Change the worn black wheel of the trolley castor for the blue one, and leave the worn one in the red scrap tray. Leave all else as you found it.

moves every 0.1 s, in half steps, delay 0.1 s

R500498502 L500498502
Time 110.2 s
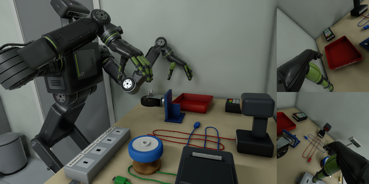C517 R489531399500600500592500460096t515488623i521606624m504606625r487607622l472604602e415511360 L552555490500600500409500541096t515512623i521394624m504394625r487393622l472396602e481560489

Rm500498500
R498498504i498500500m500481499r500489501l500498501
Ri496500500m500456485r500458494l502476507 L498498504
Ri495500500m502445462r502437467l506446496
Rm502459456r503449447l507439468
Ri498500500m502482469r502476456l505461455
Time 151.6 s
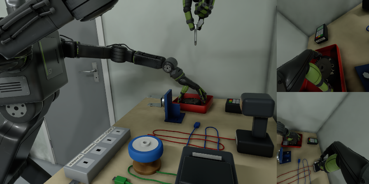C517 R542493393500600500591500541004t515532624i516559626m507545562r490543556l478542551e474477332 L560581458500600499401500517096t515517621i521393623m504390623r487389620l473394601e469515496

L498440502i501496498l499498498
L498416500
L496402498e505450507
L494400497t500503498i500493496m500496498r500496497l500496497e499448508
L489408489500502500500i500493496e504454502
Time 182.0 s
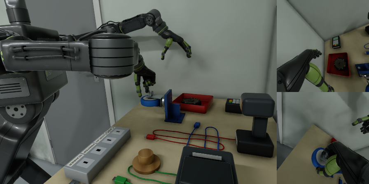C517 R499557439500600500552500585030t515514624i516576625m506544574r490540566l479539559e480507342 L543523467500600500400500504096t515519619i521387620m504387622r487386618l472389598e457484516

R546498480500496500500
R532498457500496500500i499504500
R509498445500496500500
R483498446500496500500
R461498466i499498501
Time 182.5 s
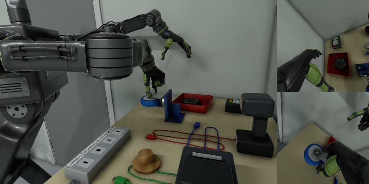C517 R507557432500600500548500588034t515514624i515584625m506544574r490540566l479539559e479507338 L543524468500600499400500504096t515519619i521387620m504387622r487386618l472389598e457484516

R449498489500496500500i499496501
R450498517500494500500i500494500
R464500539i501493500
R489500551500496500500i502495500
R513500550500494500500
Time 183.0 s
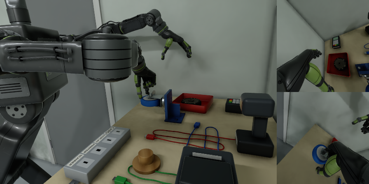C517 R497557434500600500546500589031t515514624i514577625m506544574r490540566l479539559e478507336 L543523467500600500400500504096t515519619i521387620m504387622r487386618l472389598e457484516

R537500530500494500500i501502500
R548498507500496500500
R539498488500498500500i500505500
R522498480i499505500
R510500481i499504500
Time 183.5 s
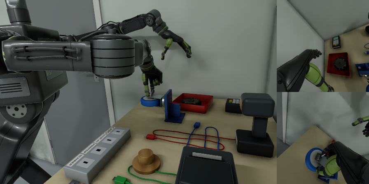C517 R506557439500600500542500591032t515514624i516579626m506544574r490540566l479539559e480507343 L543524468500600499400500504096t515519619i521387620m504387622r487386618l472389598e457484516

hold
R495498506
R490498517i499498500
R492500519
R494502516t500506500i500495500
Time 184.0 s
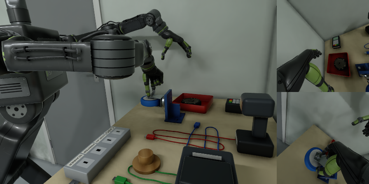C517 R506557440500600500542500591033t515514624i515581626m506544574r490540566l479539559e480508343 L543524468500600499400500504096t515519619i521387620m504387622r487386618l472389598e457484516

R497502512t500512500i500488500
R497500508i500488500
Rt500502499i500496499
Rt501515496i502484496m500500498r500500499l500500499
Rt500502500i500496500m500500501r500500501l501500500
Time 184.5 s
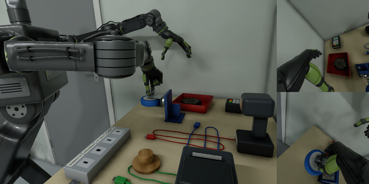C517 R506558442500600500542500591017t515524624i515570625m506544574r490540566l479539559e481508346 L543524468500600499400500504096t515519619i521387620m504387622r487386618l472389598e457484516

Rm500500501r500500501
Rt500501500i500499500m500500501
R498498498500506500500t500499501i499501500
R498498498500536500500t501509498i501490497m500500498r500500499l500500499e499514508
R496498500500566500500t500498501i499503501m500499500r499500500l499500500
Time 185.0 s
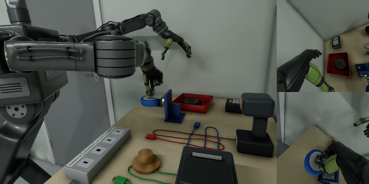C517 R506558442500600499547501588009t515529624i515563625m506544574r490540566l479539559e481508346 L543524468500600499400500504096t515519619i521387620m504387622r487386618l472389598e457484516

R496496500500586498500m500500501r499500500
R496498498500594498500m500500501r500500501l500500501
R498496500502588498500i500503501
R498496498502574498500
R498498498500566500500i499502500
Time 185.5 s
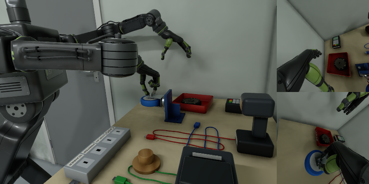C517 R506558442500600500595500532012t513527624i516565626m506543574r490540566l479539560e482509356 L543524468500600499400500504096t515519619i521387620m504387622r487386618l472389598e457484516

R498498496500564500500
R498498496500562500500t504501500
R496498496500560500500t506501500e494492560
R496498496500542500500t508501500
R497496494498520500500t509501500i498501500
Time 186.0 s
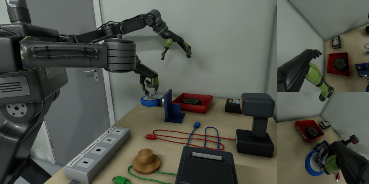C517 R506558443500600500597500477012t509527624i516566626m506543574r490540567l479539560e481509370 L543524468500600499400500504096t515519619i521387620m504387622r487386618l472389598e457484516

Rt511501501i497501500
R497498494t512502501
R497498494500502500500t514502501
Rt514503500i496500500
Rt515503499i496500499
Rt516504499
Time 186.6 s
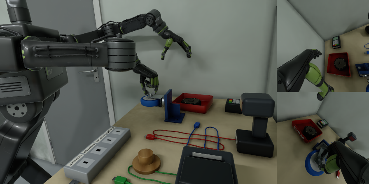C517 R506558443501600500597500474013t510527625i516566626m506543574r490540567l479539560e480508373 L543524468500600499400500504096t515519619i521387620m504387622r487386618l472389598e457484516

Rt517504499
Rt518505499i496499500
Rt517507499i497500500
R499496494500480500500t513505500i498500500
R499496494500446502500t509502500i498501500
R499490494500446500500t505499500i499502500
R500482496500468500500t501499500
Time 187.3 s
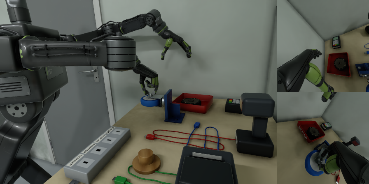C517 R506558442500600500600500493013t514527625i515567626m506543574r490540567l479539560e481507367 L543523468500600499400501504096t515519619i521387620m504387622r487386618l472389598e457484516

R498468498500478500500t499498500
R492454495500476500500t499498500i500502500
R478448482500476500500t500487500i500513500
R463448464500478500500t500475500i500525500
R451452449500482500500t500477500i500522500
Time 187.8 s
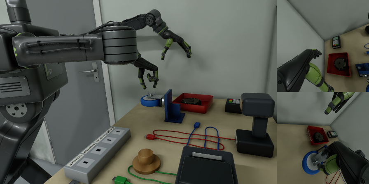C517 R504550441500600500598500519020t515522625i515572626m506543574r490540567l479539560e482502359 L543524468500600499400500504096t515519619i521387620m504387622r487386618l472389598e457484516

R442452440500484502500
R438452440500486502500
R438454438500486500500
R439456442500486500500
R443458444500488502500
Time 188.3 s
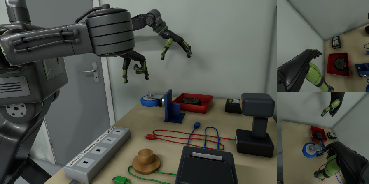C517 R490537426501600500594499533054t515499625i515594626m506543574r490540567l479539560e480495342 L543524468500600499400500504096t515519619i521387620m504387622r487386618l472389598e457484516

R456468458500490502500
R471478471500494502500
R483488484500496502500
hold
hold
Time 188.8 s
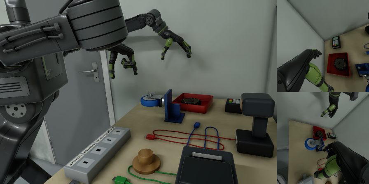C517 R480530416500600500591500541054t515499625i515594626m506543574r490540567l479539560e477491333 L543523467500600499400500504096t515519619i521387620m504387622r487386618l472389598e457484516

hold
hold
hold
hold
hold
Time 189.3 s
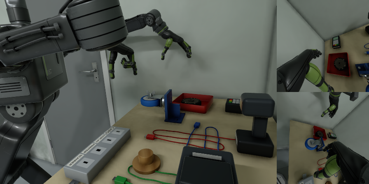C517 R480530416500600500591500541054t515499625i515594626m506543574r490540567l479539560e477491333 L543524468500600499400500504096t515519619i521387620m504387622r487386618l472389598e457484516

hold
hold
hold
hold
hold
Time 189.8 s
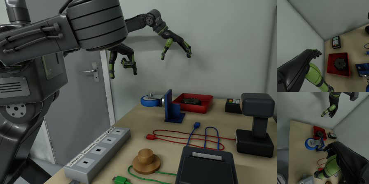C517 R480530416500600500591500541054t515499625i515594626m506543574r490540567l479539560e477491333 L543524468500600499400500504096t515519619i521387620m504387622r487386618l472389598e457484516

done
